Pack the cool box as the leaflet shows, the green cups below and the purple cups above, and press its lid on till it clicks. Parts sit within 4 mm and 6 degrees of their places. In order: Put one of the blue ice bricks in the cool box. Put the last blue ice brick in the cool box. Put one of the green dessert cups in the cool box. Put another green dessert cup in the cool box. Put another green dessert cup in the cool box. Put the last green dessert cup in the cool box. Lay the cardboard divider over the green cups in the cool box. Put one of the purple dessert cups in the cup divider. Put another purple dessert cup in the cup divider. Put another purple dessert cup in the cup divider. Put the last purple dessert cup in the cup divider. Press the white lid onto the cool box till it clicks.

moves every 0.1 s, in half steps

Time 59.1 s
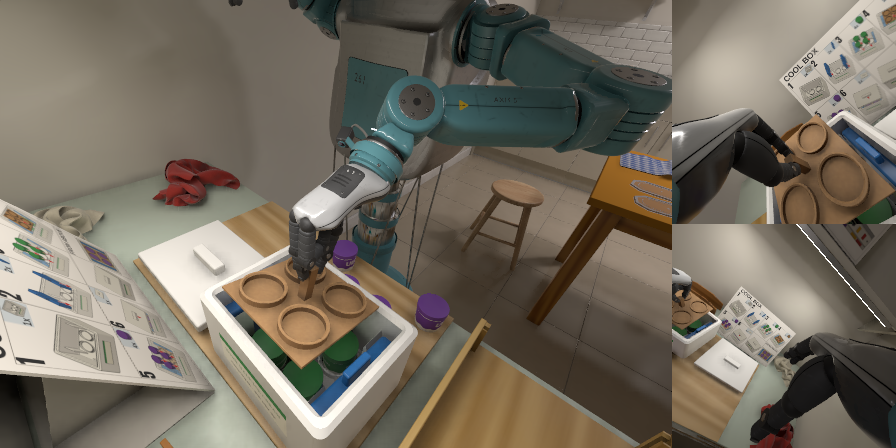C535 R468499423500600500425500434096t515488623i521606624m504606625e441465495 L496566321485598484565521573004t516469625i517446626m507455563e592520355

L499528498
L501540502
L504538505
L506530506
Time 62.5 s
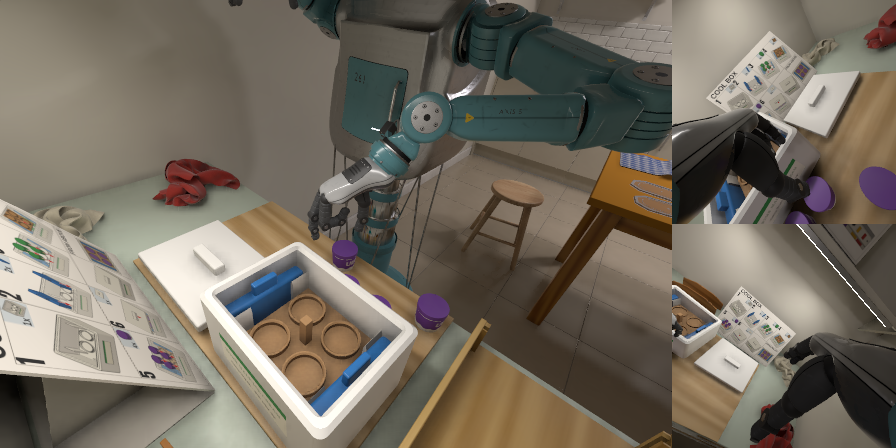C535 R468499423500600500425500434096t515488623i521606624m504606625e441465495 L507578361497600507594500535044t515494625i515413625m507456574e603519357

L531556597506532500500
L526568588507532502500
L521582567507530502500e497520503
L514586544506526500500e486526502
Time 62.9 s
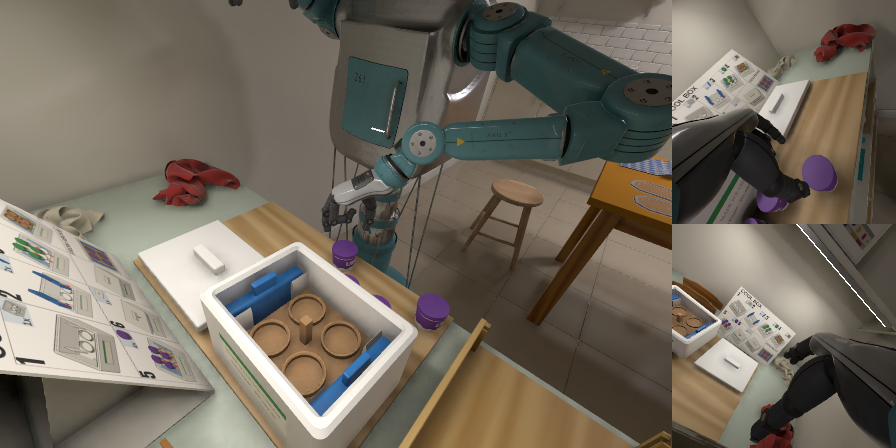C535 R468499423500600500425500434096t515488623i521606624m504606625e441465495 L512592379499599511599500513044t515494625i515413625m507456574e604523359

L507570521504520501500e486524502
L502548508503512501500e488516502
L501522502501506502500e494506500
L500506500500502500500
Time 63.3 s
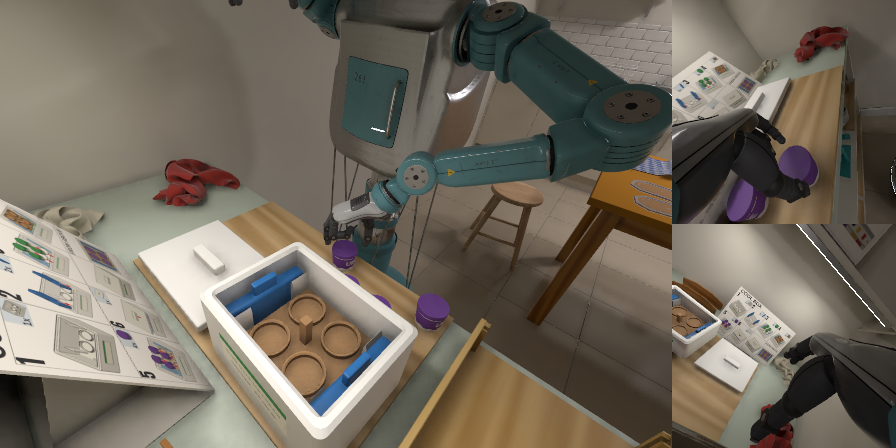C535 R468499423500600500425500434096t515488623i521606624m504606625e441465495 L513603382499599513600500503044t515494625i515413625m507456574e602527359

hold
hold
hold
L500516500t500497500i500505500
